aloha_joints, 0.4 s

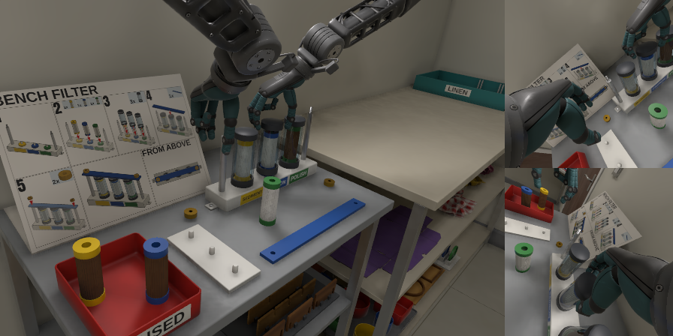R joints 21 43 -88 105 -2 -33 40, 258 -61 174, 1 -2 -100, 57 82 -1, 61, tips 15 9 124, 23 85 125, 6 85 125, -10 40 66. L joints -19 59 -63 123 -38 -52 88, 175 193 217, 0 -1 -100, -98 17 0, 54, tips 15 -12 125, 24 -81 126, 7 -82 125, -10 -41 66. Torso joints 714. Base. Camera -324 630 487, 61 -66 -44, -70 -71 9
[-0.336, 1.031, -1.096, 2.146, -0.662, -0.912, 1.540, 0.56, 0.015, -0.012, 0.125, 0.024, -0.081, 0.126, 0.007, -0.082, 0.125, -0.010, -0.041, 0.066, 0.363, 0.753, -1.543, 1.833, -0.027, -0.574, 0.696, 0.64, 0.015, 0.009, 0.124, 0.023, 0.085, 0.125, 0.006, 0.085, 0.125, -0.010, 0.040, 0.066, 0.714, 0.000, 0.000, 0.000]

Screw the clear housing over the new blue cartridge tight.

[-0.335, 1.031, -1.096, 2.147, -0.660, -0.913, 1.539, 0.56, 0.015, -0.013, 0.125, 0.024, -0.082, 0.126, 0.007, -0.081, 0.125, -0.010, -0.041, 0.066, 0.653, 0.743, -1.812, 1.789, 0.299, -0.403, 0.392, 0.38, 0.015, 0.026, 0.123, 0.023, 0.075, 0.125, 0.006, 0.075, 0.124, -0.010, 0.041, 0.065, 0.714, 0.000, 0.000, 0.000]
